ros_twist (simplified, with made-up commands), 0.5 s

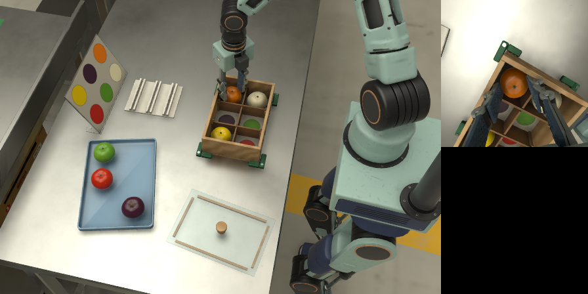R 420 -182 64, 0 0 -100, -67 -74 0, 47. Base. Camera 200 723 1174, 15 -53 -84, -96 -27 0

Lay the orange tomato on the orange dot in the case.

twist: {linear: {x: 0.000, y: 0.000, z: -0.008}, angular: {x: 0.00, y: 0.00, z: 0.00}}
gripper: {position: 0.045}
cmd_vel: {linear: {x: 0.000, y: 0.000}, angular: {z: 0.000}}
